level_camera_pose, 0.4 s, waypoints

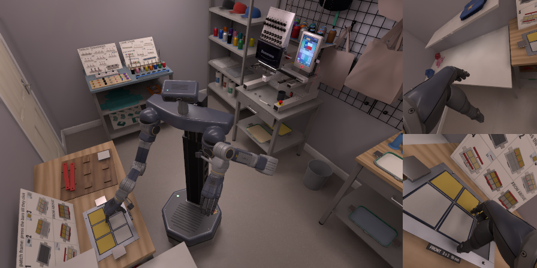R -484 1181 659, -5 100 7, -83 0 -55, 63, tips 14 -6 124, 15 98 126, 6 45 63, -10 43 56, -22 42 51. L 29 860 555, 0 100 0, 43 0 90, 96, tips 15 12 123, 21 -106 124, 4 -106 125, -12 -107 122, -28 -104 102. Base. Camera 1203, 0 65 76, 100 0 0
R379795415495600507417500445063t500500500i500500500m500500500r500500500l500500500 L507715389500600500543500590096t500500500i500500500m500500500r500500500l500500500 B500500500

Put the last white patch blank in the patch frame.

R379793415495600507417500445066t500498500i500504499m500499508r500498505l501497507
